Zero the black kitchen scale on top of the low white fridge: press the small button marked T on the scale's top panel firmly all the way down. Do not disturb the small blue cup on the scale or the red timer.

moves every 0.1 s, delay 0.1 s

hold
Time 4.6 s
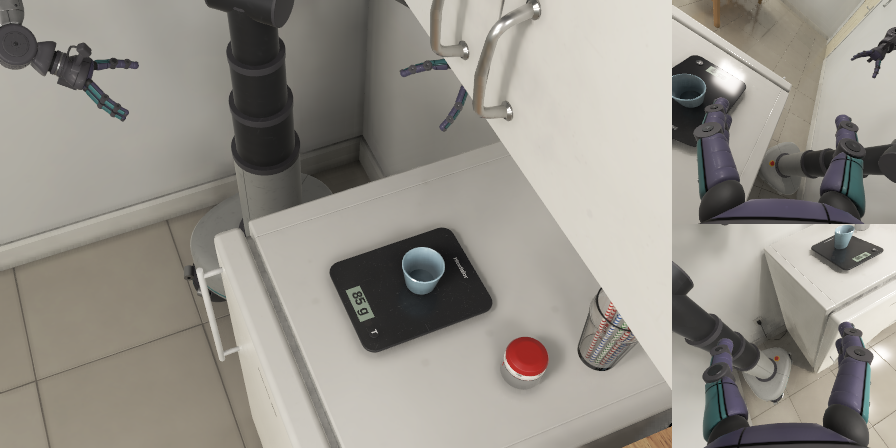C555 R420727476586550500494510401083t500450596i508549597m492549597e377672520 L535715459420547462442461572083t500550596i508451597m492451597e554727518

Lt500495502i500503501m500503501
Lt500475507i500513505m500513505
Lt500453505i500528507m500528507
Lt500438493i500536505m500536505
Lt500446484i500532502m500532502
hold
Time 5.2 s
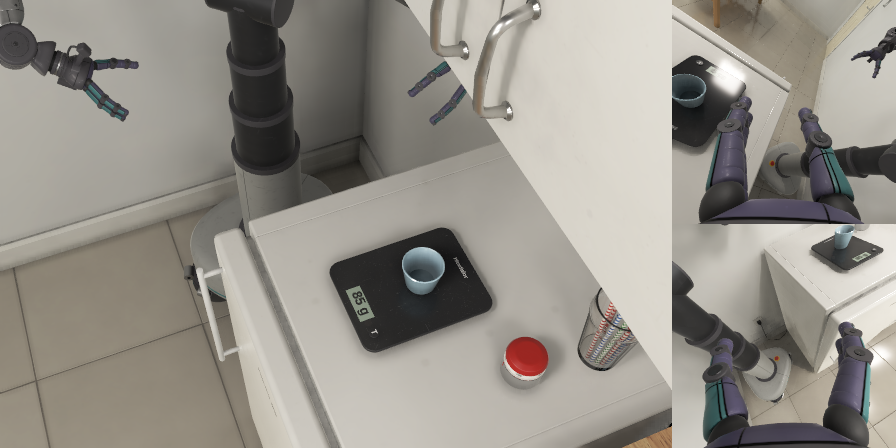C555 R420727477586550500494510401083t500450596i508549597m492549597e377672520 L535715459420547462442461572008t500498600i508479604m492479604e554727518

Lt500489493i500508499m500508499
Lt500496497i500508498m500508498
Lt500497498i500510494m500510494
Lt500504500i500509482m500509482
Lt500510501i500507471m500507471
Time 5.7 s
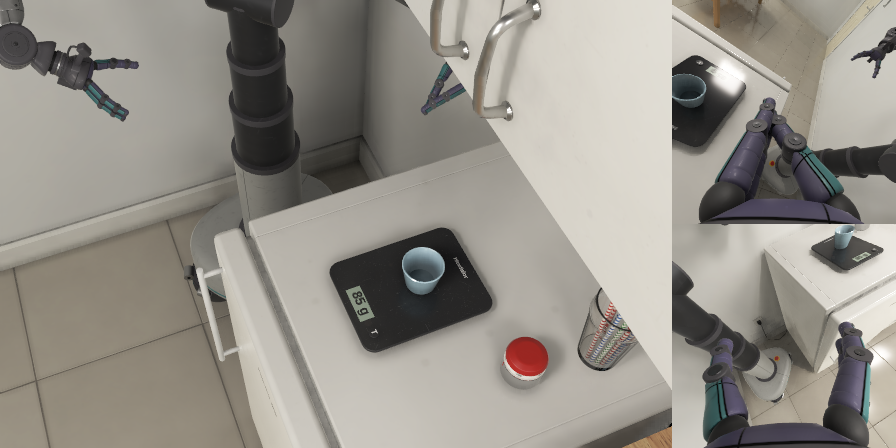C555 R420727477586550500494510401083t500450596i508549597m492549597e377672520 L535715459420547462442461572000t500488596i508490603m492490603e554727518

Lt500511501i500501474m500501474
Lt500511502i500496483m500496483
Lt500514506i500499490m500499490
Lt500508504i500499496m500499496
Lt500504501i500500497m500500497
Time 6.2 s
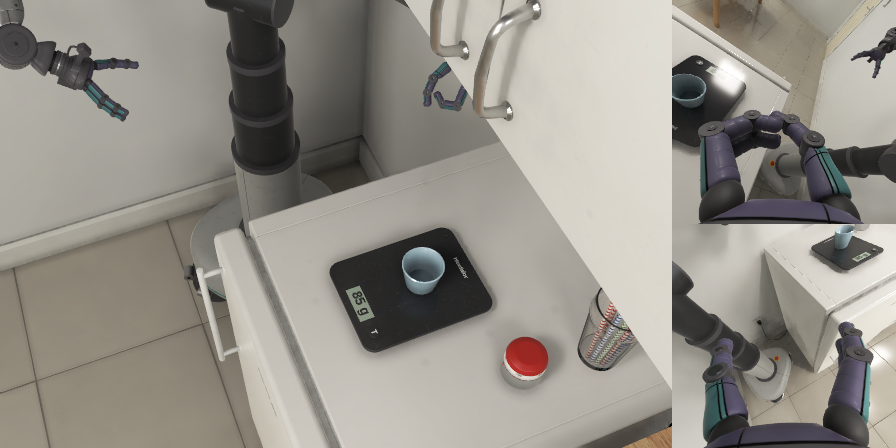C555 R420727477586550500494510401083t500450596i508549597m492549597e377672520 L535715459420547462442461572000t500496595i508493574m492493574e554727518

R500502500 L500502500
R500506500e500507500 L500506500i500500498m500500498e500507500
R500512500e500513501 L500512500e500514500
R500518500e500519500 L500518500e500519500
R500524500e500522499 L500524500e499522501
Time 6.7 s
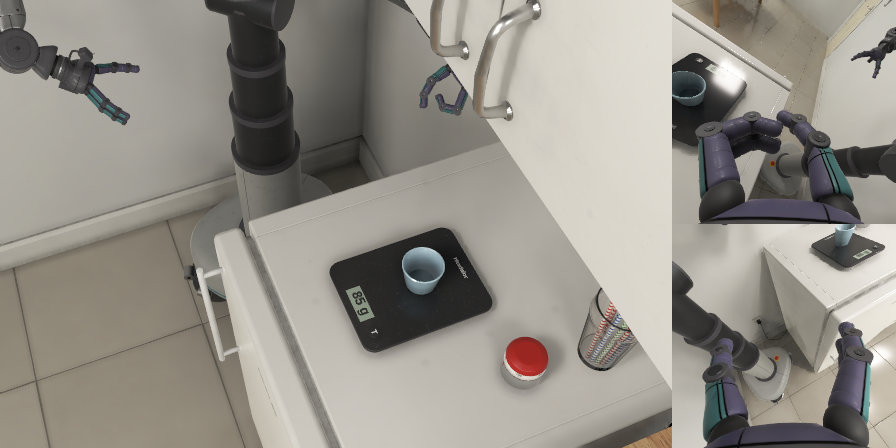C555 R420731476586550500494510401083t500450596i508549597m492549597e377677520 L535719459420547462442461572000t500500596i508493571m492493571e553732518

R500526500e500524499 L500526500e499523502
R500524500e500523499 L500524500e499523501
R500521500e500521500 L500522501e500522500
R500521500e500521500 L500521501e500521500
R500521501e500521500 L500520500e500520500
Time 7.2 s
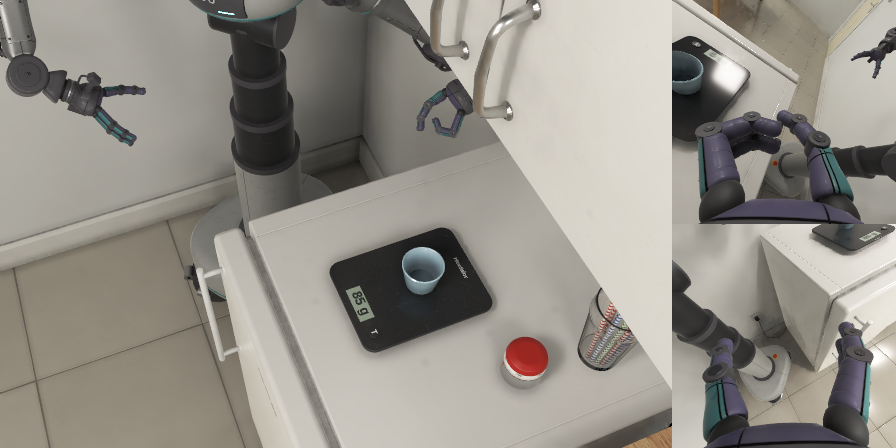C555 R420743476587550500494510401083t500450596i508549597m492549597e377687519 L535731459420547462442461572000t500500596i508493571m492493571e553742518

R500519500e500520501 L500518500e500519499
R500519500e500520501 L500519500e500520500
R500521500e500521500 L500521500e500521500
R500520500e500520500 L500520500e500521500
R500519500e500520500 L500519500e500520500
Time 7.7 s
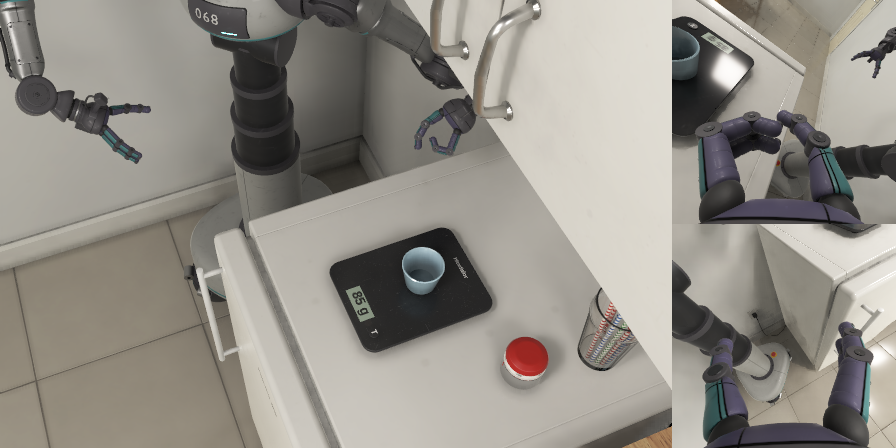C555 R420756476586550500494510401083t500450596i508549597m492549597e377700519 L535743459420547462442461572000t500500596i508493571m492493571e553755518

R500519500e500520500 L500519500e500520500
R500520501e500520500 L500520500e500520500
R500517500e500518501 L500518500e501519500
R500512500e500515502 L500512501e502516498
L500505501
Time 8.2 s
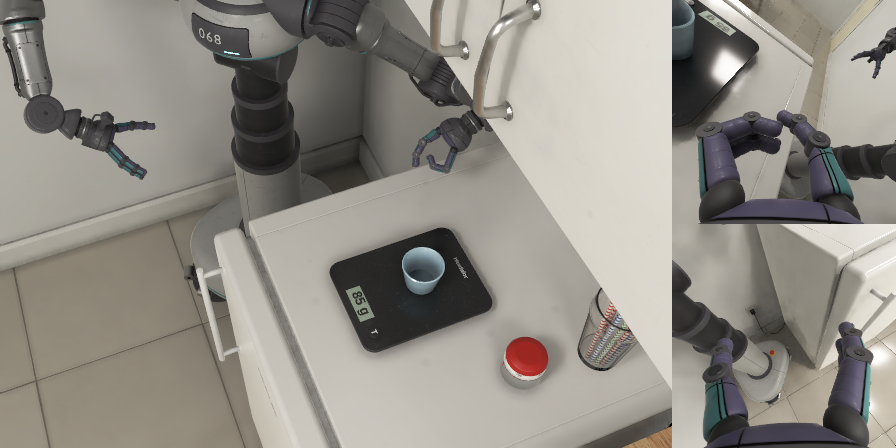C555 R420765476586550500494510401083t500450596i508549597m492549597e377710520 L535753459420547462442461572000t500500596i508493571m492493571e553765518

hold
hold
hold
hold
L494498492500496497500
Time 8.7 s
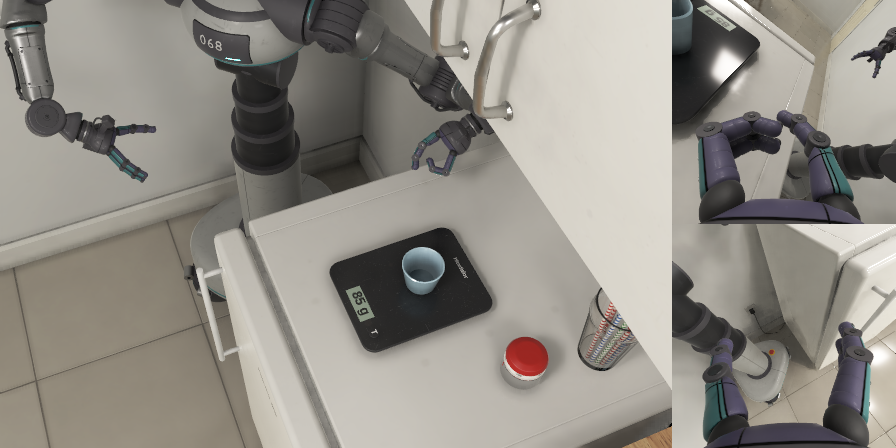C555 R420766476586550500494510401083t500450596i508549597m492549597e377710520 L535753459420547462442461572000t500500596i508493571m492493571e553765518

L487496483500491494500
L482495477500488492500
L480494473500487491500
L479493471499486490500
L479494470499485489500
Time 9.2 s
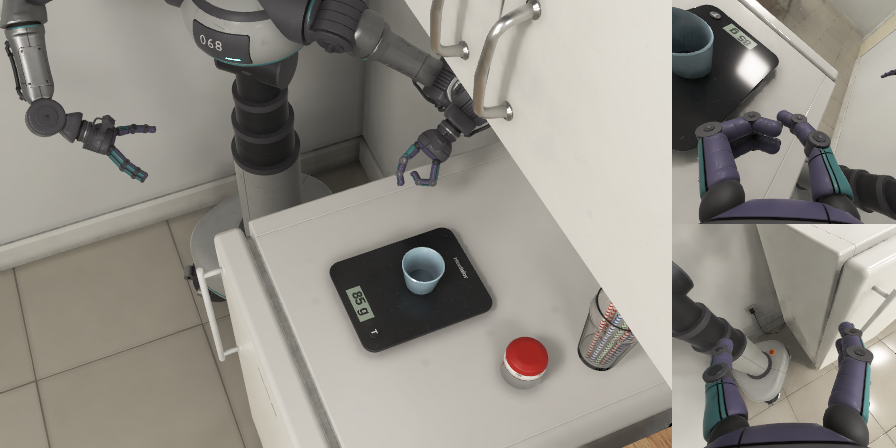C555 R420766477586550500494510401083t500450596i508549597m492549597e377710520 L526751447438558447424471558000t500500596i508493571m492493571e556761513

L479495470500485490500
L479495469500486490500
L479496469500486490500
L481497469499485490500
L482498469499485490500
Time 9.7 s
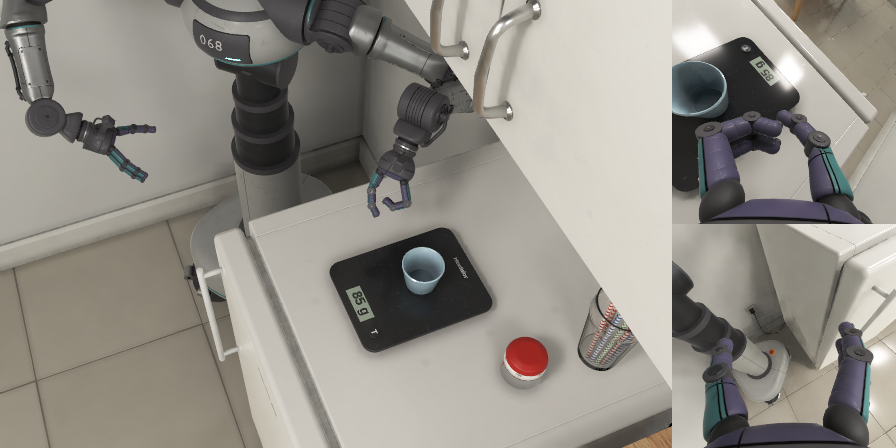C555 R420766476586550500494510401083t500450596i508549597m492549597e377710520 L516749430466567434407488535000t500500596i508493571m492493571e559744500

L483500469500485490500
L485503469500485490500e484454468
L487505469500486490500e477464468
L489509470500486491500e472474468
L494512471499486491500
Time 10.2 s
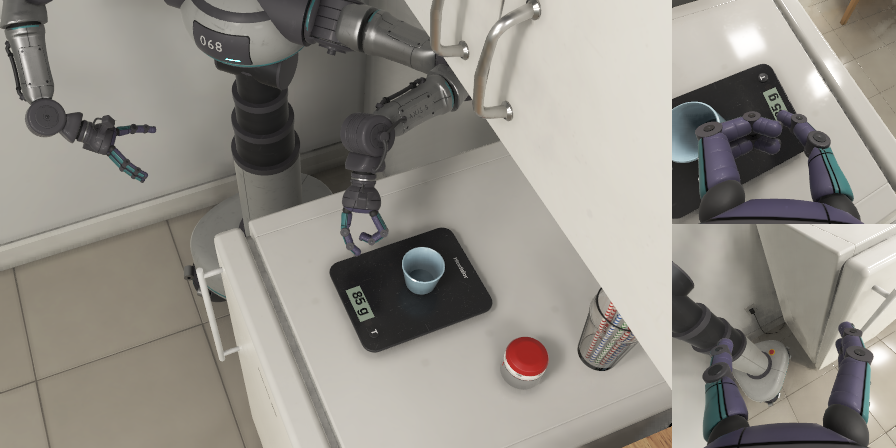C555 R420766476586550500494510401083t500450596i508549597m492549597e377710520 L509751413498570429401506509000t500500596i508493571m492493571e549722483

L500515476499488492500
L503515483500492494500
L503509491500496497500
hold
L500500500
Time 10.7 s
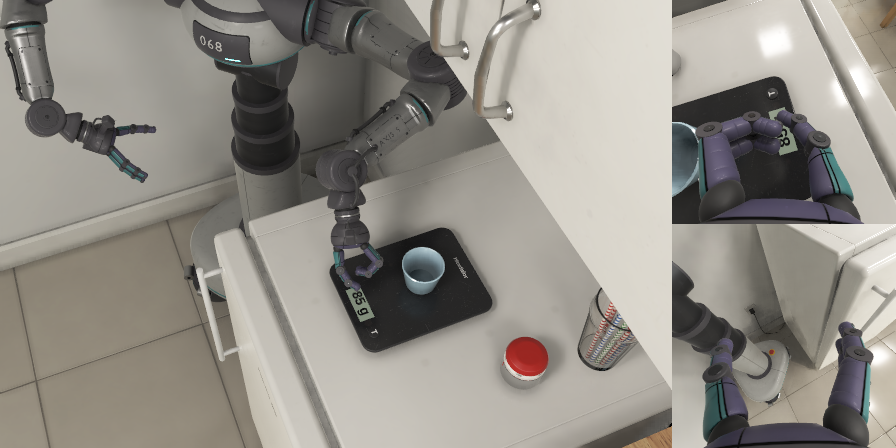C555 R420766477586550500494510401083t500450596i508549597m492549597e377710520 L510757405513569429401515496000t500500596i508493571m492493571e541719476

hold
L501501498
L507507489
L513514480
L514520477
L512522479
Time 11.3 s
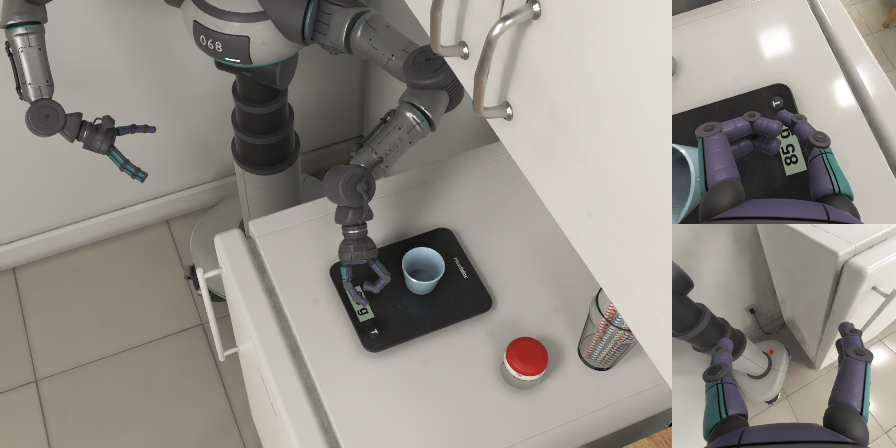C555 R420766476586550500494510401083t500450596i508549597m492549597e377710520 L514762398513569429401515496000t500500596i508493571m492493571e538721473

L509519486
L505516492
L502514497
L501512499
hold
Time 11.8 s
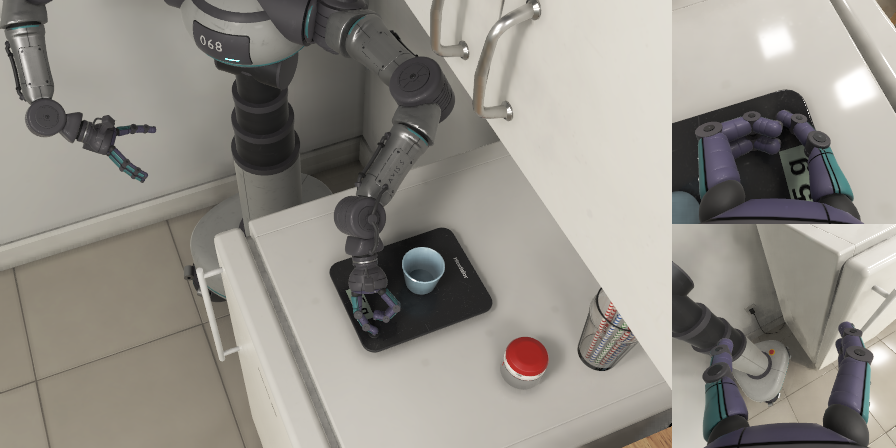C555 R420766477587550500494510401083t500450596i508549597m492549597e377710520 L516770393513569429401514496000t500499595i508493571m492493571e535723470

R500500500 L501505501
hold
hold
L502493501t500503503e499493500
L502481501e501488503
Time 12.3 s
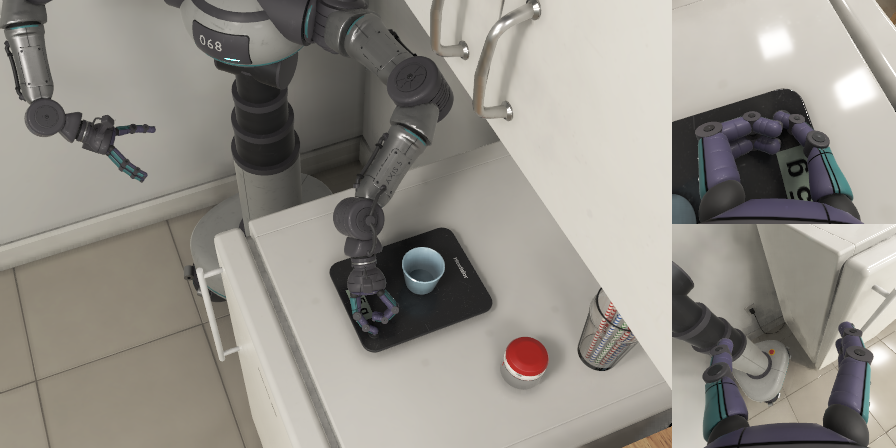C555 R420766477587550500494510401083t500450596i508549597m492549597e377710520 L516770393513569429401515496000t500498595i508493571m492493571e535721470

L499467503t500504503e505487506
L495459508499499499500t500501500e509490509
L492455513496500499500t500500499e512491511
L490455517494500499500t500499499e512490512
L487458521494500499500e510492510
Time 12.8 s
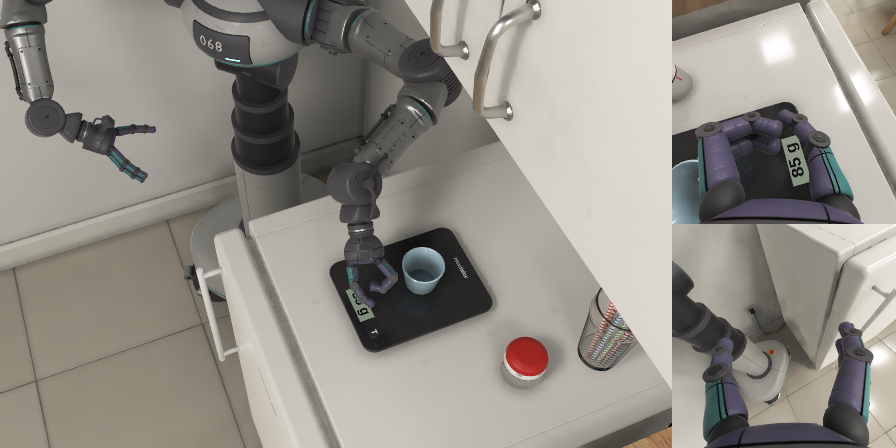C555 R420766477586550500494510401083t500450596i508549597m492549597e377710520 L514751397514566427401515495000t500500596i508493571m492493571e538717474

L485464523495500499500e508496508
L487473520496500499500e506498506
L490482515497500499500
L495491509
hold
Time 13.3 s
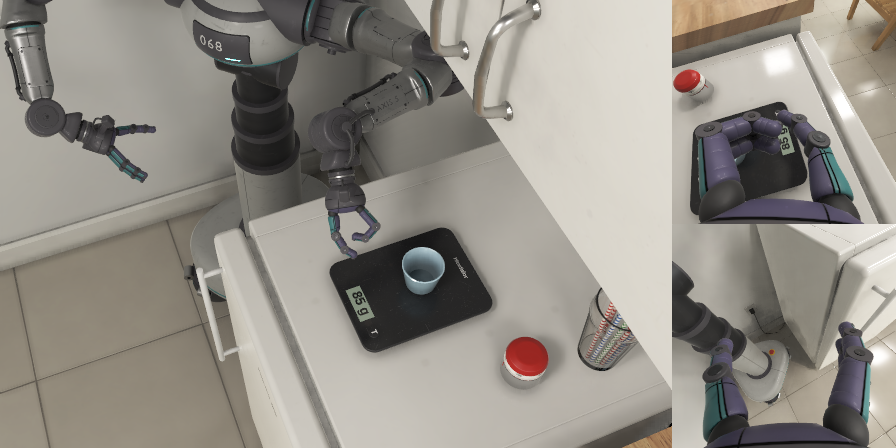C555 R420766477586550500494510401083t500450596i508549597m492549597e377710520 L508736407515560422402517494000t500500596i508493571m492493571e542714478

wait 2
Lt500502501i500499503m500499503
Lt500514504i500493514m500493514
Lt500532505i500478525m500478525
Lt500540501i500467522m500467522
Lt500537496i500465511m500465511
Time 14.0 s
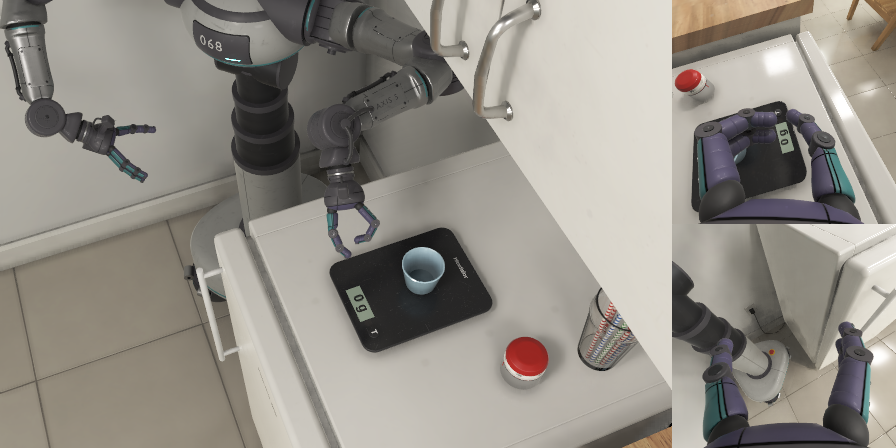C555 R420766477586550500494510401083t500450596i508549597m492549597e377710520 L508736407515560422402517494029t500520602i508480592m492480592e542714478

Li500478501m500478501
Lt500511496i500490498m500490498
hold
hold
Li500499500m500499500
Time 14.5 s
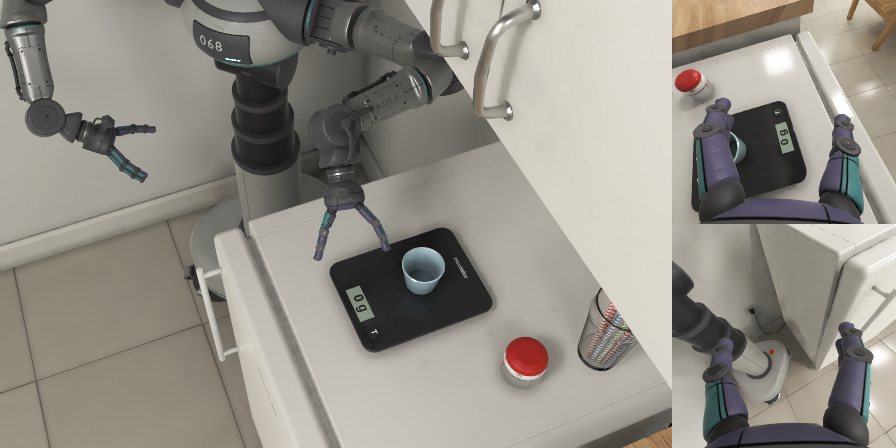C555 R420766477586550500494510401083t500450596i508549597m492549597e377710520 L508736407515560422402517494083t500550597i508452597m492452597e542714478

hold
hold
hold
hold
hold
